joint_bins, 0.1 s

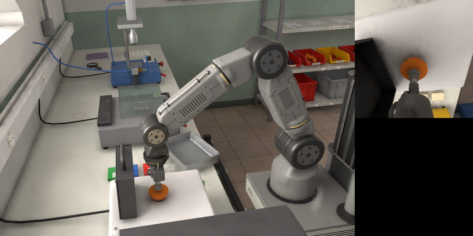R joints -2 20 2 106 -1 54 -90, 510 29 157, 0 0 -100, -100 -7 0, 0. Torso joints 499. Camera 557 793 791, -13 -88 -47, -99 16 -3

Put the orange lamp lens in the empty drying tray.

128 129 128 129 128 126 128 0 128
